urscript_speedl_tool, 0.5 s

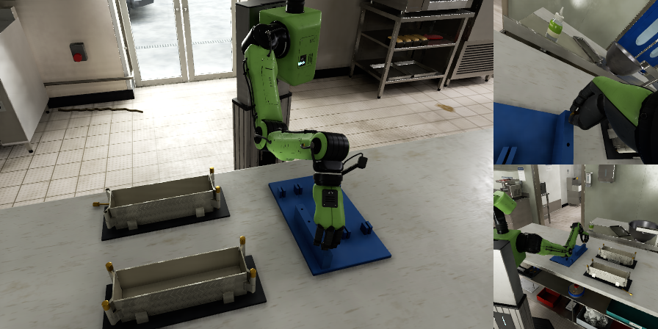R 196 617 530, 0 100 1, -8 1 -100, 6, tips 16 37 124, 21 59 125, 4 57 126, -13 52 122. Base. Camera 712, 0 60 80, 100 0 0

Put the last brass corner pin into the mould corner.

speedl(in_tool([-0.001, 0.000, -0.046, 0.00, 0.00, 0.00]), a=5)
rq_move(255)
set_thumb([-0.001, -0.002, 0.001])
set_index([0.000, -0.003, -0.002])
set_middle([0.000, -0.003, -0.002])
set_ring([0.000, 0.000, 0.000])
set_base([0.000, 0.000, 0.000])
